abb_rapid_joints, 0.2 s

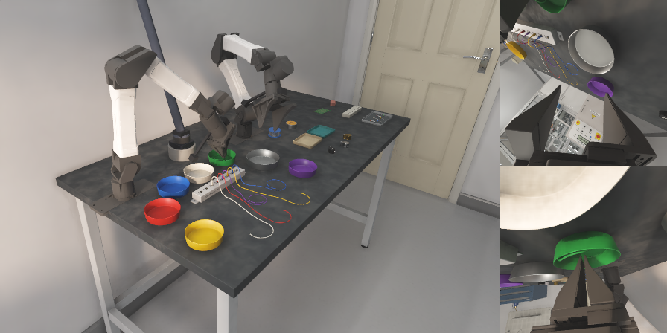R joints 73 5 128 11 79 -15, 145 63 26, -2 61 -79, -100 -4 0, 4. L joints 14 -39 136 45 71 13, 250 186 129, 49 -45 -75, 24 89 -38, 75. Camera 901 -824 614, -51 71 -48, 80 60 4
T_ROB_R: MoveAbsJ [73.4,4.7,127.7,11.5,78.6,-15.4], vmax, fine, tool0;
T_ROB_R: g_MoveTo 3.8;
T_ROB_L: MoveAbsJ [14.4,-39.4,136.4,45.0,71.5,13.1], vmax, fine, tool0;
T_ROB_L: g_MoveTo 75.0;

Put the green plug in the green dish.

T_ROB_R: MoveAbsJ [73.3,4.9,127.5,11.4,78.6,-15.5], vmax, fine, tool0;
T_ROB_R: g_MoveTo 0.0;
